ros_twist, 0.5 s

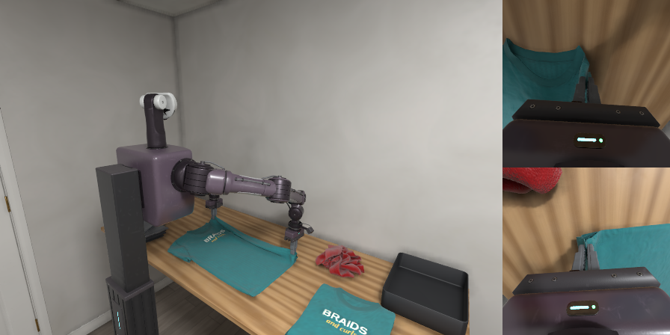R 555 -332 55, -6 0 -100, -100 3 6, 4. L 578 278 55, -6 0 -100, 100 -2 -6, 4. Base. Camera -476 -916 779, 75 62 -24, 64 -77 0

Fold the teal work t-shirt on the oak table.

right_twist: {linear: {x: 0.012, y: 0.000, z: -0.045}, angular: {x: 0.01, y: 0.07, z: 0.00}}
right_gripper: {position: 0.006}
left_twist: {linear: {x: 0.013, y: 0.001, z: -0.047}, angular: {x: 0.00, y: 0.07, z: 0.00}}
left_gripper: {position: 0.000}
cmd_vel: {linear: {x: 0.000, y: 0.000}, angular: {z: 0.000}}
